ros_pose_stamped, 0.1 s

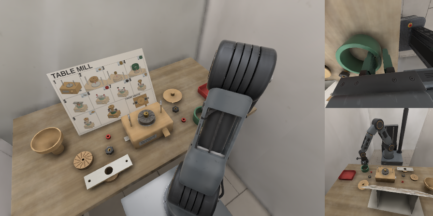R 279 -297 41, 0 0 -100, -100 0 0, 21. Base. Camera 7 127 662, 56 -33 -76, -51 -86 0
pose: {position: {x: 0.2793, y: -0.2973, z: 0.0413}, orientation: {x: -0.709, y: 0.706, z: -0.002, w: 0.000}}
gripper: {position: 0.0210}
base: {forward: 0.0000, left: 0.0000, turn_left: 0.000}

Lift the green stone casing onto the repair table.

pose: {position: {x: 0.2795, y: -0.2977, z: 0.0411}, orientation: {x: -0.709, y: 0.706, z: -0.002, w: 0.000}}
gripper: {position: 0.0342}
